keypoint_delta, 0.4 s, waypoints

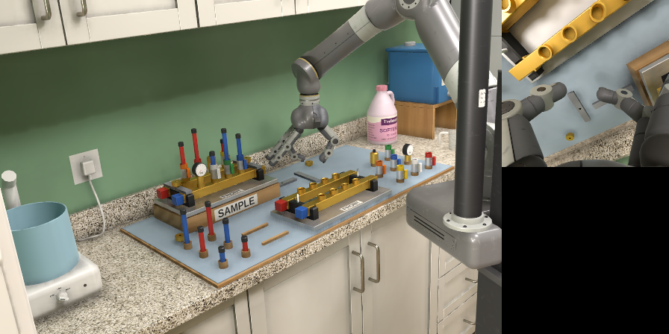R 140 506 1566, -4 100 -2, -100 -4 -8, 43, tips 0 -40 165, 30 121 160, 0 26 160, -30 124 158. Camera 1502, -3 31 95, 100 9 0

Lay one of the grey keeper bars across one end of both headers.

R501501520482500477518502537t500512493i500504496m500499500r500501499
